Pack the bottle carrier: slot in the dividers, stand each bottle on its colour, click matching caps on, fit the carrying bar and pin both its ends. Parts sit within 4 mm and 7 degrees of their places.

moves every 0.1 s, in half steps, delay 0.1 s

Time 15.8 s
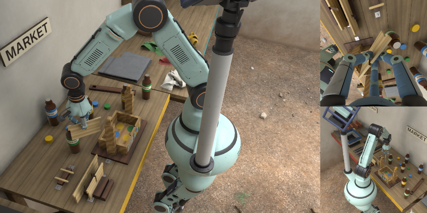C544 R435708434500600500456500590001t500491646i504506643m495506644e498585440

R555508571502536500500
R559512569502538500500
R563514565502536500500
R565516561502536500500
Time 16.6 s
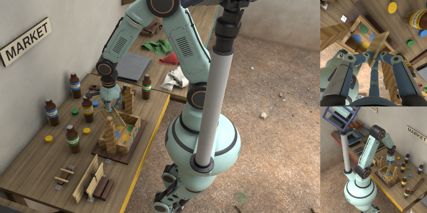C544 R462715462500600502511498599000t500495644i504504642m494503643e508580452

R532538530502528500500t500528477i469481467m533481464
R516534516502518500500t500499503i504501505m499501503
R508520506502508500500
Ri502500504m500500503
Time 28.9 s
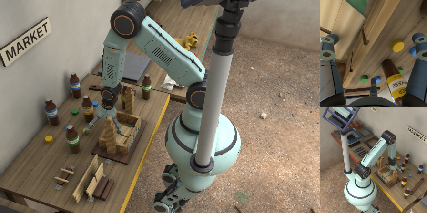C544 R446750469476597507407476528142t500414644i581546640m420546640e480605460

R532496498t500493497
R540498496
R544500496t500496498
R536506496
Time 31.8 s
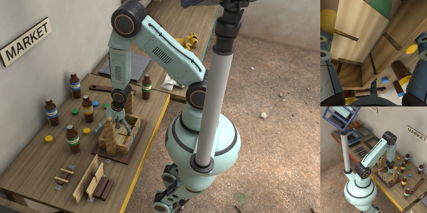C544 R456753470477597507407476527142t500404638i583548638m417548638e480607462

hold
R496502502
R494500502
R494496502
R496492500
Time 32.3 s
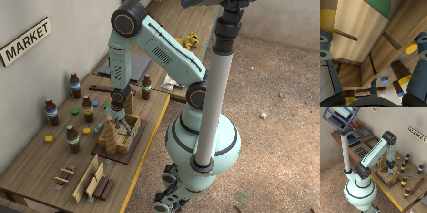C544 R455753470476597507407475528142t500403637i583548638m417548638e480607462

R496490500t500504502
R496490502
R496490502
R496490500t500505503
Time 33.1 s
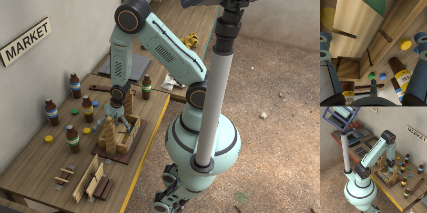C544 R454748470476597507407475527142t500403637i583548638m417548638e483603461

R492488504
R490486504
R490486504
R490488502t500507504
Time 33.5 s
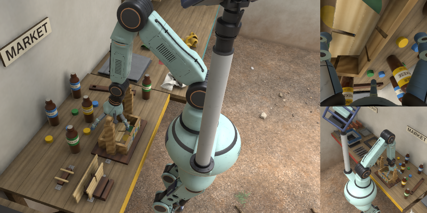C544 R453745470477597507407476528142t500403637i583548638m417548638e485600461

R492492502
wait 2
Rt500507504
Rt500504503m501499501
R498500500t500505503i495497503m506497504
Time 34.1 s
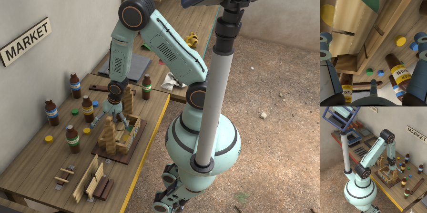C544 R452744471477597507407476527142t500403637i583548638m417548638e486599461

R498498500t500506503i493496504m508495504
R500496500m507496504
R502496500t500507504i495497503m505497503
R502496500
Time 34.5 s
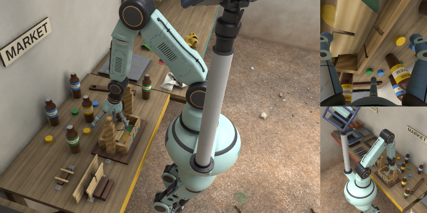C544 R453743470476597507407475527142t500405639i576544642m425543643e487598460

R502496500i497499502m502499501
R502496500t500506503i497498502m503499501
R502496500t500506503m503498502
R502496500t500513507i491495505m509495505
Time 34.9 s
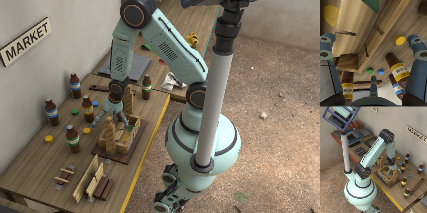C544 R453742470476597507407475528142t500409641i573542644m428542644e488597460

R502496500t500501501i493496503m507496503
Rt500503501i489494504m510494503
R500498500t500503501i491494503m509495502
R502496498t500507503i491495502m509495502
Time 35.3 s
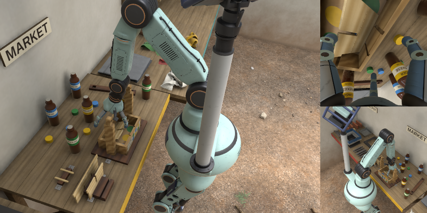C544 R454741470476597507407475528140t500411642i563536648m438536648e488596460

R502496498t500507504i492496501m507496501
R502496500t500509504i507504498m492504498
Ri505503498m495503498
R500498500t500509502i508504498m492504498
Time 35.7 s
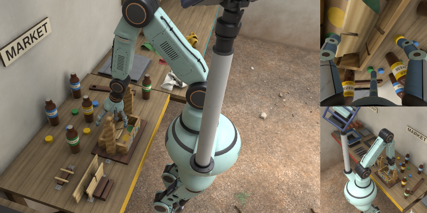C544 R454740470476597507407475528136t500417645i563536648m437536648e489595460

R500498500t500506502i503501499m498501499
R500498500t500509502i496498501m504498501
R500498500t500509503i493496502m507496502
R500498500t500510503i492496502m508496502
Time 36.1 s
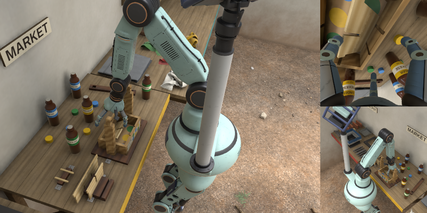C544 R455739470476597507407475528131t500421646i561535648m439535648e490594459

Rt500508502m506497501
R500500500i497498500m503498500
hold
R498500500
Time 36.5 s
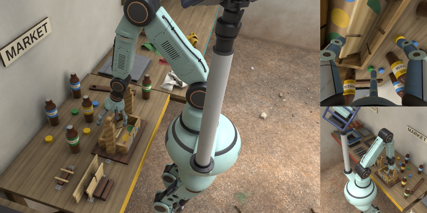C544 R455739470476597507407476528121t500425647i556533649m444532649e490594459

R498500500t500505501
R500500500
hold
Rt500508500i496498499m504498499
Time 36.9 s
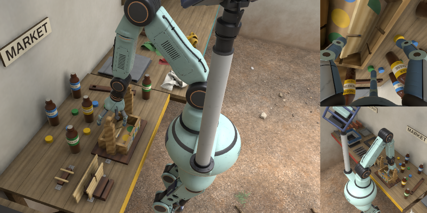C544 R455738470476597507407475527119t500426647i556532649m444532649e491594459

Rt500508500
hold
Rt500506501
Rt500509501i495497500m505497500
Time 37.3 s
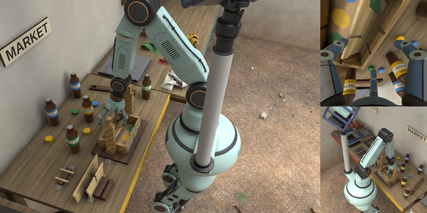C544 R455738470477597507407476528111t500430647i552530648m448530648e491594459

Rt500511501i494496500m506496500
R498500502t500513501i492495500m508495500
Rt500507500i505503499m495503499
Rt500506500
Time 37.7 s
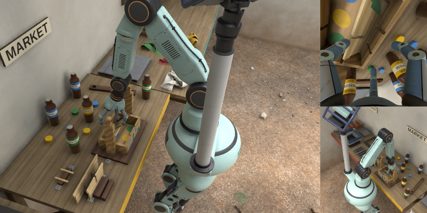C544 R456738470477597507407476528098t500435647i546526648m454526648e491593459

Rt500505500m492505499
R498502500t500509500i502501499m498501499
Rt500510500
Rt500509501i499499500m502499500
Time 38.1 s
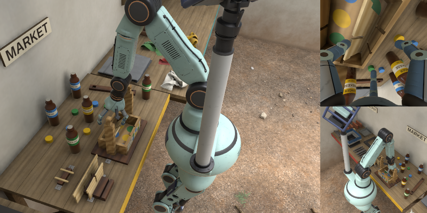C544 R456738470477597507407476528106t500437646i552530647m448530647e491593459

R498502500t500511501i493496501m507496501
Rt500515501i486492500m514492500
Rt500518500i482490499m518490499
Rt500516499i485491498m515491498
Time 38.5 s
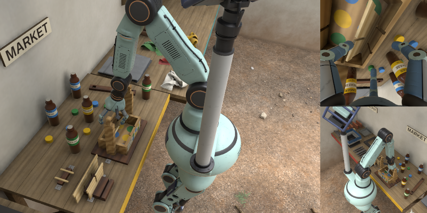C544 R456737469477597507407476528083t500445646i541523647m459523647e492593459

Rt500497501i509505500m491506500
Rt500490500
hold
Rt500496500
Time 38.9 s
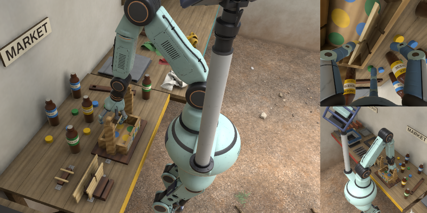C544 R455738470476597507407475527093t500444647i546526647m454527647e491593459

hold
Rm499500500
Rt500505500i497499500m503498500
Rt500509500i491495500m509494500
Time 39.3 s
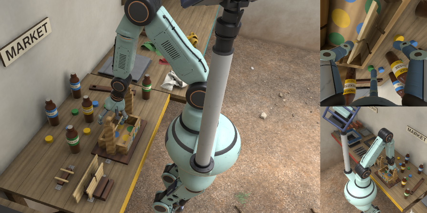C544 R455738470476597507407475527099t500442647i550528647m451529647e491593459

R502498500t500502500i498499500m501499500
Rt500506500i493496500m507496500
Rt500498500i502501500m498501500
Rt500499500
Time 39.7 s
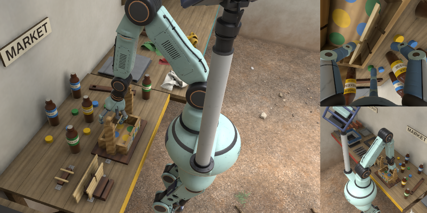C544 R456738470476597507407475527085t500449647i543525647m457525647e491593459

Rt500500499i501501500m499500500
Rt500501500
Ri498499500m502499500
R502498500t500506500i492495499m509495499
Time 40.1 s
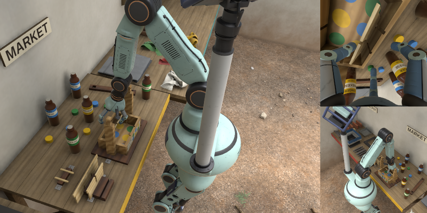C544 R456738470476597507407475527087t500448647i545526647m456525647e491593459

Rt500502500i498499500m503499500
Rt500509499i491495499m509495499
Rt500501500i499499500m501500500
Rt500501500i500500499m499500500
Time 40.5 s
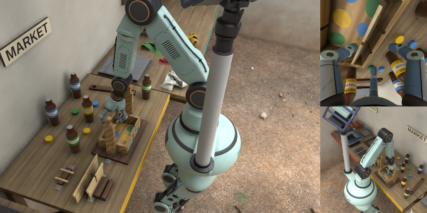C544 R456737470476597507407475527072t500455646i538522646m463522646e492593459

Rt500500501i500499500m499500500
Rt500502500i500500501
Rt500504500i497499500m502499500
Rt500504499i495497499m506497499
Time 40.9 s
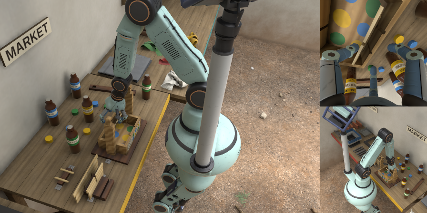C544 R456737470476597507407475527073t500456647i538522647m462522646e492593459

R502500498t500502500i498499500m502499500
Rt500505499i494496499m506496499
R500500500t500500501i501501501m499501501
hold
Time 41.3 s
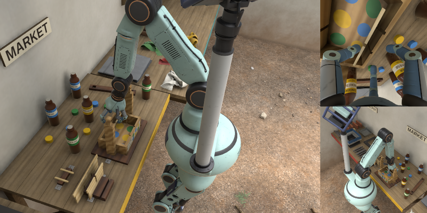C544 R456737469476597507407475527063t500460646i533519646m466519646e492593459

hold
hold
hold
R502500498t500504499i496498499m504498499
R502502498t500512497i486492496m514492496
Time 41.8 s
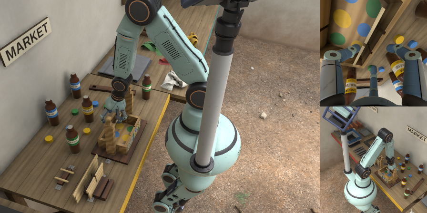C544 R456737469476597507407475527068t500458647i536521647m464521647e492593459

R504504498t500506500i495497500m505497500
R504504498t500506499i494496499m506496499
R504504498t500516495i482489493m518489493
R506504498t500504501i497498501m503498501
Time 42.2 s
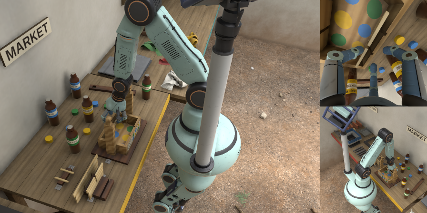C544 R457738469476597507407475527049t500466646i528516646m472516646e491593459

R506504498500500502500t500502502
R504504500t500501501i499499501m502499501
R504504500t500502501i501501502m499501502
R504504498t500508497i490494496m510494496
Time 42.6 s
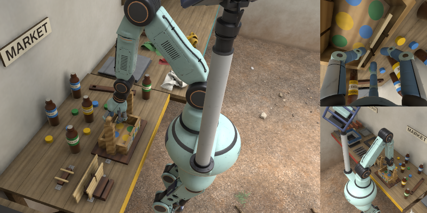C544 R458739469475597507407474527035t500473646i521512645m479512645e491594459

R504506498t500502501i499500501m500500501
R504506498t500507498i491495497m509495497
R504506500t500516493i481489489m519489489
R506506498t500503501i499499502m501500502
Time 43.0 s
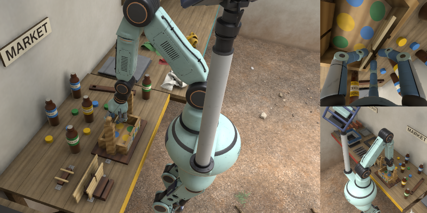C544 R459740468475597507407474527022t500479645i516509644m484509644e490595459

R506506498i503501504m497502504
R506506498502500502500t500491504i511506506m494503506
R506504498m500500502
R506502498m503498501
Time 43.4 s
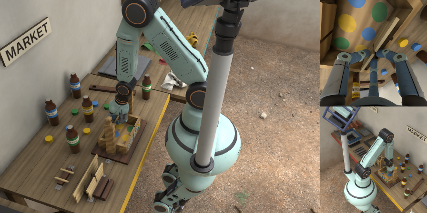C544 R460742468474596508408473527021t500479646i515509646m486508646e489596459

Rm504498500
Rm504497500
Rm504497500
Rm504497500
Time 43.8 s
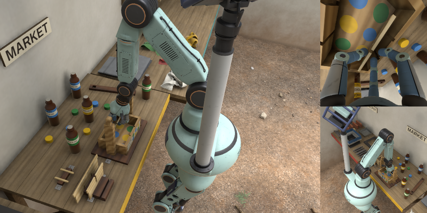C544 R461742468474596508408473527021t500477647i518511646m490506647e489596459

Rm504497500
Rm505497500
Rt500515494i482490491m517490488
Rt500505500i497498500m502499500
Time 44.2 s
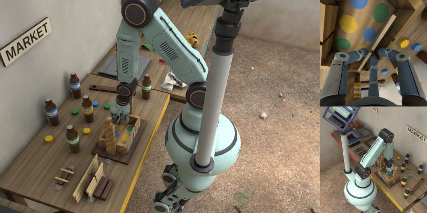C544 R461742468474596508408473527017t500477647i518510646m495503647e489596459

Rt500503501i498499501m499501501
Rt500504498i496497498m505496497
Rt500514492i483490489m518489485
hold
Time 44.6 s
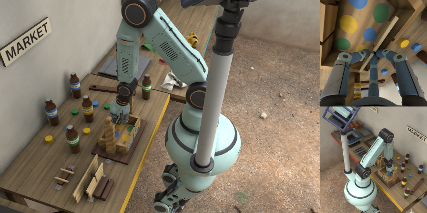C544 R461742468474596508408473527006t500483646i512506645m499501645e489596459

Rt500509496i490495495m512492492
Rt500505499i495498498m507495496
Rt500503499i497499499m505496497
Rt500501500i499500500m503498499
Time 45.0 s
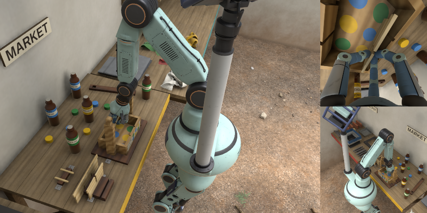C544 R461742468474596508408473527004t500483645i511505644m500501645e489596459

Rt500501500i500501500m502498499
Rt500507497i492496496m509494494
Rt500519489i478488484m522486479
Rt500530480i466481469m533480462
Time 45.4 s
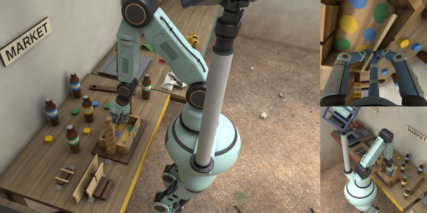C544 R461742468474596508408473527005t500483646i511506644m501501645e489596459

Rt500532477i465481465m534479457
Rt500531479i465481467m534479458
hold
hold
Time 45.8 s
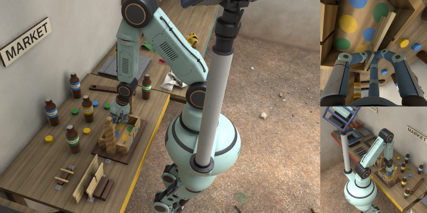C544 R461742468474596508408473527002t500486644i510504643m502501644e489596459

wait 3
R500500500
R500498500
R502494500
R502490500
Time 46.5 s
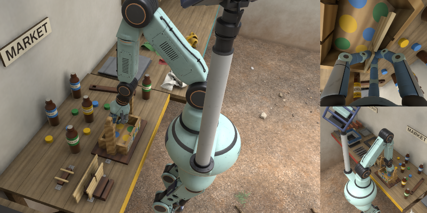C544 R461741468474596508408473527002t500486644i510504643m502501644e489595459

R502492500
R502496500
hold
hold
R504486498
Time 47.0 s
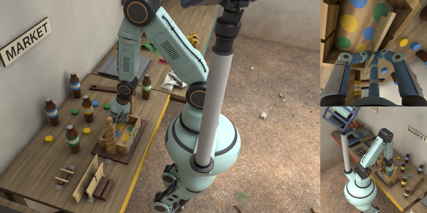C544 R461740468474596508408473527002t500486644i510504643m502501644e490594459

R508470496498500498500
R510458498498502494500
R508454500498506492500
R502464494494506492500
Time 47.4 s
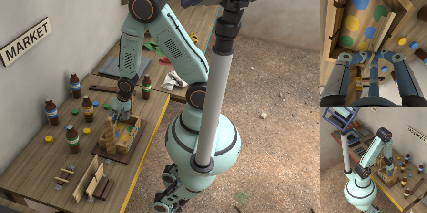C544 R463733467477597507407476529002t500486644i510504643m502501644e499587457

R502478498496504492500
R502484506500504492500
R500486506500504494500
R500484502500506492500
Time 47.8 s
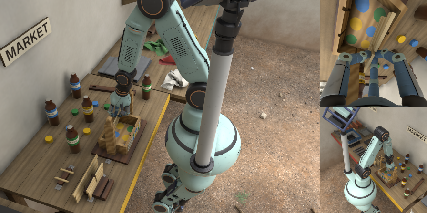C544 R464728467483598505407482533002t500486644i510504643m502501644e502584456

R500478502500508488500
R498478502498510484500
R498480502496510484500
R500482502496516490500
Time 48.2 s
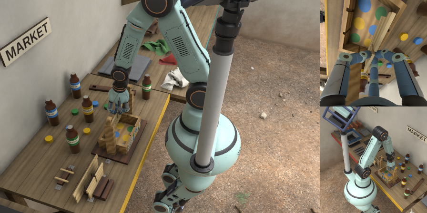C544 R464723468492600505408491539002t500486644i510504643m502501644e505583454

R504486500498522496500
R506492500500528498500
R508496500500534498500
R508496500498536500500
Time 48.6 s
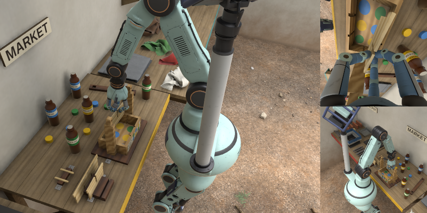C544 R465721468497600505415495552002t500486644i510504643m502501644e506582454

R510498500498536500500
R510498500500538500500
R508500498500538500500
R508500498498536500500
